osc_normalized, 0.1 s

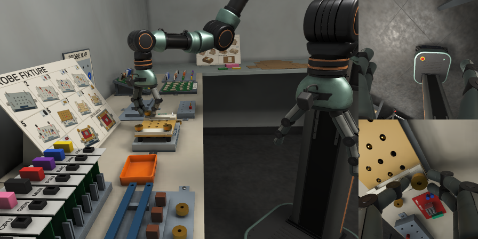R 534 -362 82, 0 1 -100, 38 -93 -1, 27, tips 0 -23 146, 12 21 147, -12 21 147. L 484 183 114, 0 0 -100, 0 -100 0, 126, tips 0 75 145, 12 -74 147, -12 -74 147. Base. Camera 941 367 348, -56 -75 -35, -79 61 -5

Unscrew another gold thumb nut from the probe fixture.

[0.001, 0.000, -0.003, -0.002, -0.001, -0.337, 0.58, 0.000, 0.000, 0.000, 0.000, 0.000, 0.000, 0.000, 0.000, 0.000, 0.000, 0.000, 0.000, 0.000, 0.000, 0.000, -1.00, 0.000, 0.000, 0.000, 0.000, 0.000, 0.000, 0.000, 0.000, 0.000, 0.000, 0.000, 0.000]
